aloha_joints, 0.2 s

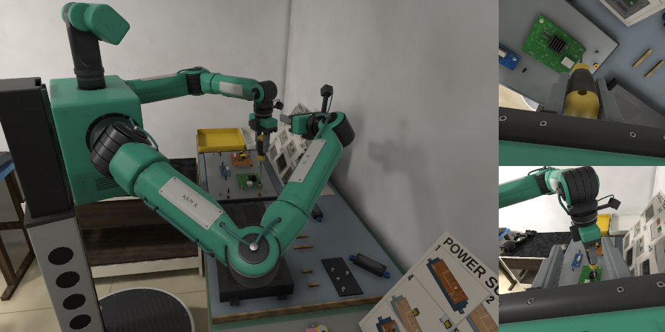R joints 50 61 -29 102 -38 66 -55, 563 -258 381, 8 99 -14, 100 -8 0, 49. L joints 93 9 -87 84 -88 93 82, 584 -66 203, 1 -1 -100, 12 -99 1, 33. Torso joints 652. Base. Camera -14 -1014 684, 45 78 -45, 87 -49 3
[1.628, 0.153, -1.511, 1.473, -1.529, 1.631, 1.438, 0.30, 0.879, 1.061, -0.497, 1.774, -0.667, 1.161, -0.962, 0.45, 0.652, 0.000, 0.000, 0.000]

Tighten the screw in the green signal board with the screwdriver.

[1.624, 0.156, -1.526, 1.481, -1.536, 1.620, 1.983, 0.00, 0.859, 1.064, -0.496, 1.777, -0.666, 1.156, -0.979, 0.45, 0.660, 0.000, 0.000, 0.000]
